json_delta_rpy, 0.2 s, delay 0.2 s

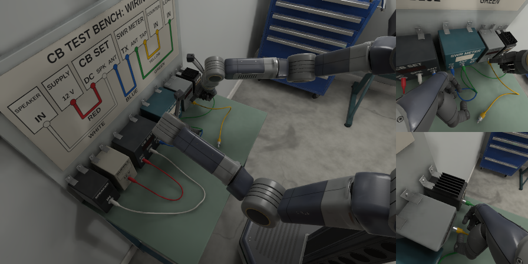R 668 -144 910, 40 37 -84, 0 -91 -40, 13, tips 17 28 106, 17 67 108, 6 44 74, -10 41 65, -21 39 59. L 578 35 950, -42 -58 -69, -88 8 47, 11, tips 17 -28 106, 18 -66 108, 6 -44 74, -10 -40 66, -22 -39 60. Base. Camera 326 457 1602, 29 -53 -80, -88 -47 -1

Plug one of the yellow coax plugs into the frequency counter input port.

{"right": {"position": {"x": 1.8, "y": 2.8, "z": -8.3}}}
